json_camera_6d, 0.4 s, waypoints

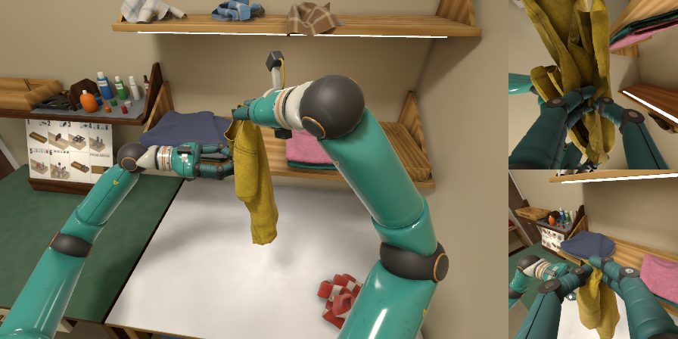R -9 -116 507, -42 -19 89, 89 -27 36, 0, tips 0 -7 145, 12 2 147, -12 9 145. L -42 -21 615, 100 2 9, -3 -84 55, 0, tips 0 5 146, 12 -4 148, -12 -4 147. Base. Camera 1601, -1 -80 -60
{"right": {"position": [-0.009, -0.116, 0.507], "rotation": [-0.170, -0.944, -0.282, 0.891, -0.269, 0.365], "gripper": 0.000, "thumb": [0.000, -0.007, 0.145], "index": [0.012, 0.002, 0.147], "middle": [-0.012, 0.009, 0.145]}, "left": {"position": [-0.042, -0.021, 0.615], "rotation": [-0.086, 0.548, 0.832, -0.027, -0.836, 0.548], "gripper": 0.000, "thumb": [0.000, 0.005, 0.146], "index": [0.012, -0.004, 0.148], "middle": [-0.012, -0.004, 0.147]}, "base": [0.000, 0.000, 0.000]}

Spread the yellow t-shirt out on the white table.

{"right": {"position": [-0.007, -0.115, 0.508], "rotation": [-0.171, -0.944, -0.283, 0.889, -0.272, 0.368], "gripper": 0.000, "thumb": [0.000, 0.019, 0.129], "index": [0.012, -0.021, 0.133], "middle": [-0.012, -0.008, 0.136]}, "left": {"position": [-0.045, -0.022, 0.614], "rotation": [-0.107, 0.543, 0.833, -0.024, -0.839, 0.543], "gripper": 0.000, "thumb": [0.000, -0.025, 0.127], "index": [0.012, 0.022, 0.133], "middle": [-0.012, 0.017, 0.135]}, "base": [0.000, 0.000, 0.000]}
